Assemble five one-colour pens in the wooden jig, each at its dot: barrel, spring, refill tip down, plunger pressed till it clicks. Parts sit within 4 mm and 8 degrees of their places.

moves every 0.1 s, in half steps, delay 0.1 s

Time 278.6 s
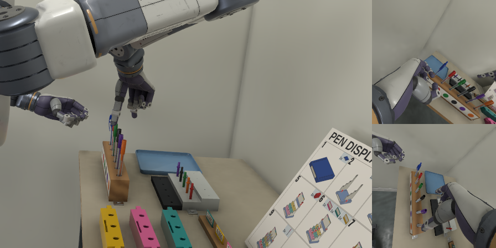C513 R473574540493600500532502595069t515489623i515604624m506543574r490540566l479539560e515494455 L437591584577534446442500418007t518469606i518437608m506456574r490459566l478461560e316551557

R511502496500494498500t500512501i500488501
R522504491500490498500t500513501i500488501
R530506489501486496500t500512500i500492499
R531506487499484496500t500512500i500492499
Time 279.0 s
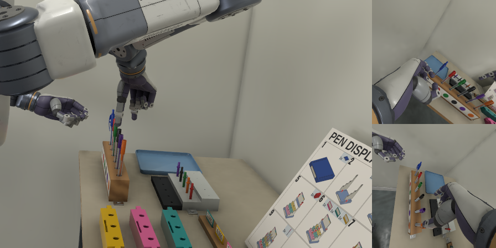C513 R475574540494600500529502596053t515499624i515592626m506543574r490540566l479539560e516494453 L437591584577534446442500418007t518469606i518437608m506456574r490459566l478461560e316551557

R533504487499484496500t500512500i500490500
R532504489499486496500t500512500i500488500e512498474
R532504489501486496500t500511500i500488500e510498475
R532504489501484496500t500509500i500488500
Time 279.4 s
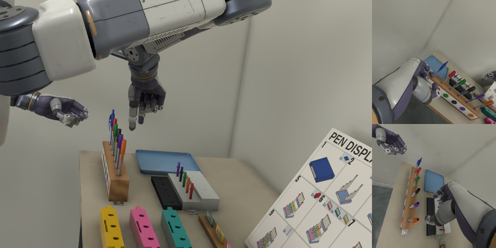C513 R480575537497600499520501598036t515512625i515583626m506543574r490540566l479539560e519495448 L437591584577534446442500418007t518469606i518437608m506456574r490459566l478461560e316551557

R533504487501484496500t500509500i500488500
R533504487501484496500t500509500i500488500
R531506487501484496500t500510500i500494500
R533506487499484496500t500504500i500494500
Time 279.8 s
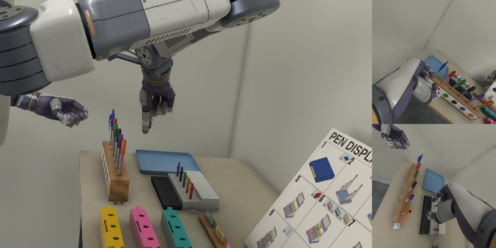C513 R487576535500600499509501600017t515524625i515568626m506543574r490540566l479539560e522495443 L437591584577534446442500418007t518469606i518437608m506456574r490459566l478461560e316551557

R531504487499484496500t500504500
R533504487501486496500t500502499i500495499
R532504489503486496500t500508498i501492498m500501498r500501498l500500498
R533506487501484496500t500502500i500501500m500501500r500500501l501500500e508504477
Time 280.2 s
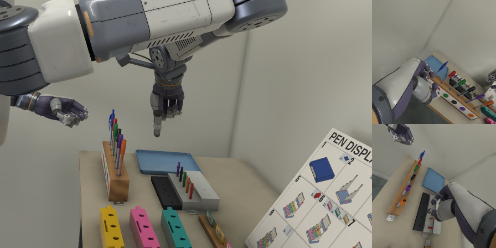C513 R494577532503600499497501600005t515531625i516560626m506543574r490540566l479539560e524497438 L437591584577534446442500418007t518469606i518437608m506456574r490459566l478461560e316551557

R533508487501484496500r500500501l500500501
R535510487501484494500l500500501
R536516488501486496500
R539520486501486496500
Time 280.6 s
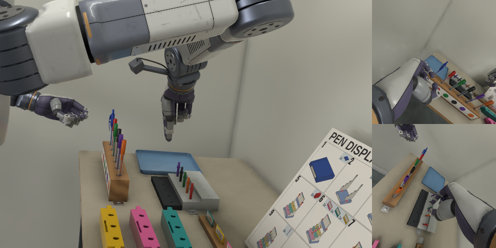C513 R501578530506600501486500599004t515533624i516560625m506544574r490540566l479539560e526499433 L437591584577534446442500418007t518469606i518437608m506456574r490459566l478461560e316551557

R537526486500488498500
R535528487500490498500
R530532491500494498500
R528534492500496498500e505518497
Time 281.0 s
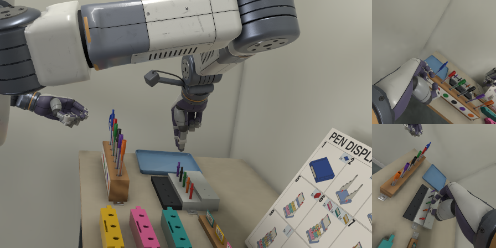C513 R508583527508600502477500597004t515533625i516560626m506544574r490540566l479539560e528504429 L437591584577534446442500418007t518469606i518437608m506456574r490459566l478461560e316551557

R523538494
R523540494
R523540494
R521540493
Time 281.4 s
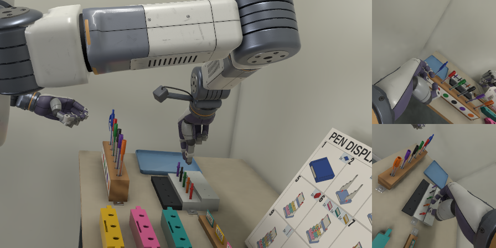C513 R513590526509600502476500597004t515533625i516560626m506544574r490540566l479539560e529508428 L437591584577534446442500418007t518469606i518437608m506456574r490459566l478461560e316551557

R519540495
R515538496
R511536498e505534497
R506532499e505534497
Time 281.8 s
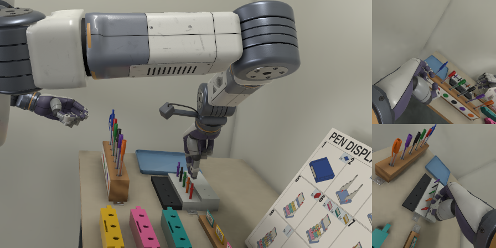C513 R517597525509600502476500597004t515533625i516560626m506544574r490540566l479539560e530513428 L437591584577534446442500418007t518469606i518437608m506456574r490459566l478461560e316551557

R502530498e502524500
R500524500
R500518502
R500506502
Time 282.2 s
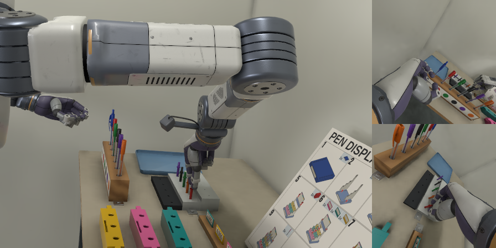C513 R518604524509600502476500597004t515533625i516560626m506544574r490540566l479539560e531519428 L437591583577534445442500418007t518469606i518437608m506456574r490459566l478461560e316551557

hold
hold
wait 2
Rt500503499i500498499
Rt501508498i501493498m500499498r500500498l500500498
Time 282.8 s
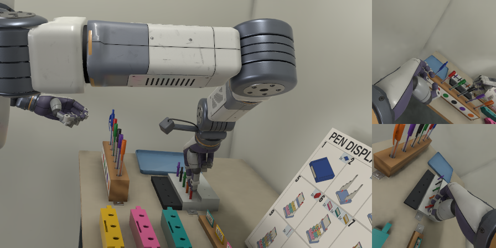C513 R518605525509600502476500597004t515533625i516560626m506544574r490540566l479539560e531519429 L437591584577534446442500418007t518469606i518437608m506456574r490459566l478461560e316551557

Rt500502500i500499500m500499500r499500500l501500500
Rt500504499i500497499m500500499r500500499l500500499
Rt500503499i500497499m500500497r500500497l500500497
Rt500504499l500500497
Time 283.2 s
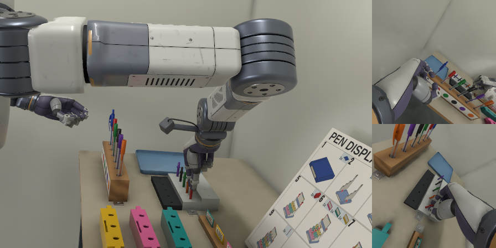C513 R518605525509600502476500597000t516537624i516557624m506544573r490540565l479539559e531519429 L437591584577534446442500418007t518469606i518437608m506456574r490459566l478461560e316551557

Rm500500497r500500497
Rm500500497r500500497l501501498
Ri500497499m500500497l501501498
Rm500500497r500501498l500501498
Rt500504499m500500497r500501498l500501498
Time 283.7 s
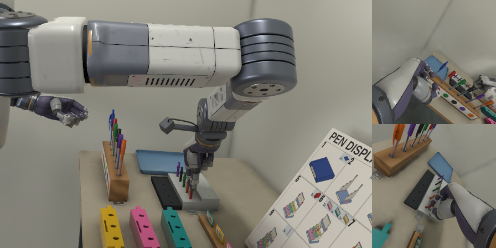C513 R518605525509600502476500597000t515538624i516556624m506544568r490540560l479540555e531519429 L437591584577534446442500418007t518469606i518437608m506456574r490459566l478461560e316551557

R500496500
R500482500r500501499
R500466502
R497452506
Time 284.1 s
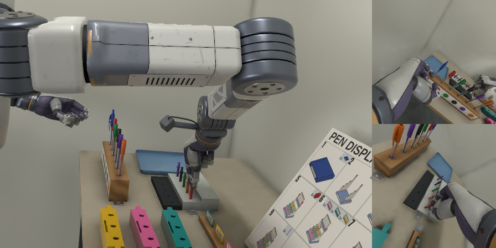C513 R518604525509600502476500597000t515538624i516556624m506544566r490541559l479541553e531519428 L437591584577534446442500418007t518469606i518437608m506456574r490459566l478461560e316551557

R492442513
R481428527e492460513
R469420541
R457418552500502500500
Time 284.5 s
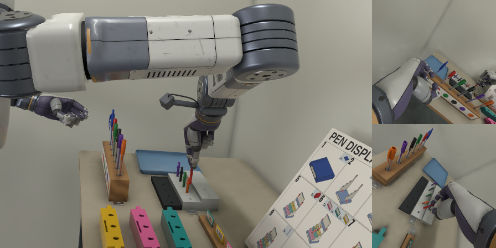C513 R516591528509600502476500597000t515538624i516556624m506544566r490542558l479541553e530514428 L437591583577534446442500418007t518469606i518437608m506456574r490459566l478461560e316551557

R448424558500504500500
R439440563500508500500
R430452565500510500500e466454571
R422464568500514500500e456452580
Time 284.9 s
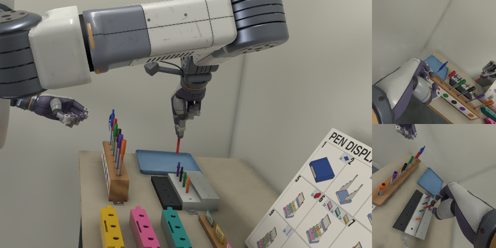C513 R505577540509600502479500598000t515538624i516556624m506544566r490542558l479541553e526505438 L437591584577534446442500418007t518469606i518437608m506456574r490459566l478461560e316551557

R418470567500516500500e452458581
R416474567500516500500e448468581
R418474567502516500500e445472576
R420474568502516500500e439476577
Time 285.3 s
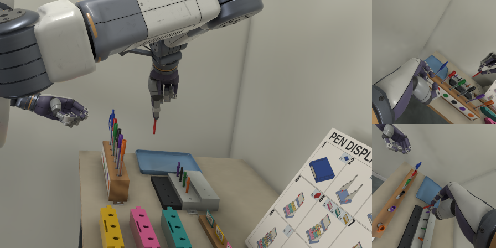C513 R489571553509600501490500599000t515538624i516556624m506544566r490542558l479541553e517497454 L437591584577534446442500418007t518469606i518437608m506456574r490459566l478461560e316551557

R420476566502514500500e435482574
R422480564500512500500e434488570
R427488559500510500500
R439496553
